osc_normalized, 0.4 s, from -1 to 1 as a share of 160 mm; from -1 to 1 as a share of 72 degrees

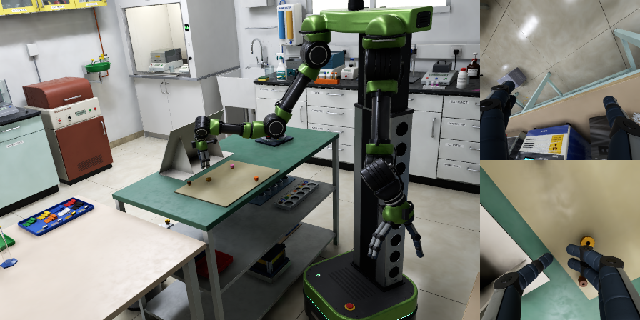R 603 -464 79, 0 0 -100, 0 100 0, 20, tips 0 -19 145, 12 18 146, -12 18 146. L 372 635 126, 25 28 -93, -95 23 -19, 126, tips 0 75 145, 12 -74 147, -12 -74 147. Base. Camera 1110 1389 848, -33 -87 -37, -92 39 -9

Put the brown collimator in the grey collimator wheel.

[0.437, 0.203, -0.078, 0.006, 0.004, -0.007, 0.68, 0.000, 0.000, 0.000, 0.000, 0.000, 0.000, 0.000, 0.000, 0.000, 0.000, 0.000, 0.000, 0.000, 0.000, 0.000, -1.00, 0.000, 0.000, 0.000, 0.000, 0.000, 0.000, 0.000, 0.000, 0.000, 0.000, 0.000, 0.000]
